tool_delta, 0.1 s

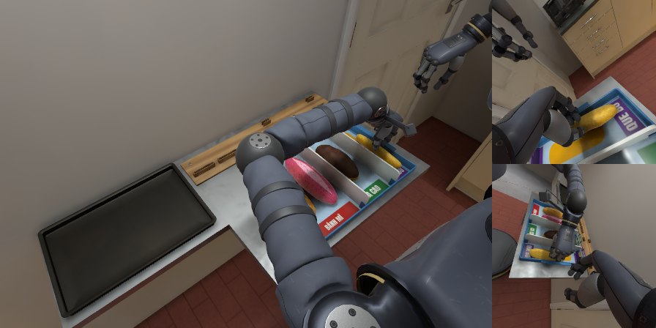R 482 486 687, 0 100 0, -99 0 -11, 24, tips 15 27 124, 24 66 126, 7 66 125, -10 40 66, -21 39 59. L 372 624 615, 5 100 4, -80 6 -59, 6, tips 16 -22 124, 21 -44 118, 5 -43 114, -10 -40 66, -21 -39 60. Base. Camera 672, -3 75 66, 100 4 0

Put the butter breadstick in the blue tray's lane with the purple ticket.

R500500500 L500500500500500500507t501500500i500487506m500488508l500500500
